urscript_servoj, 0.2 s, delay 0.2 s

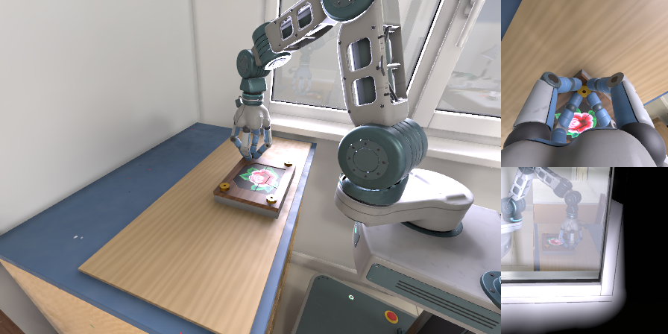R joints -41 63 17 109 1 54 148, 521 -24 60, -1 0 -100, -98 -18 1, 19, tips 0 -20 156, 19 0 156, 0 18 156, -19 0 156. Torso joints 527. Base. Camera 216 545 393, 40 -76 -51, -87 -49 4
servoj([-0.7221, 1.0958, 0.2899, 1.9049, 0.0097, 0.9501, 2.5797])
rq_move(224)
set_thumb([0.000, -0.020, 0.156])
set_index([0.019, 0.000, 0.156])
set_middle([0.000, 0.018, 0.156])
set_ring([-0.019, 0.000, 0.156])
set_torso([0.527])
set_base([0.000, 0.000, 0.0000])

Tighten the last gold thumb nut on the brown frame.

servoj([-0.7164, 1.0918, 0.2518, 1.9004, 0.0106, 0.9929, 2.5311])
rq_move(209)
set_thumb([0.000, -0.025, 0.156])
set_index([0.025, 0.000, 0.157])
set_middle([0.000, 0.024, 0.157])
set_ring([-0.025, 0.000, 0.157])
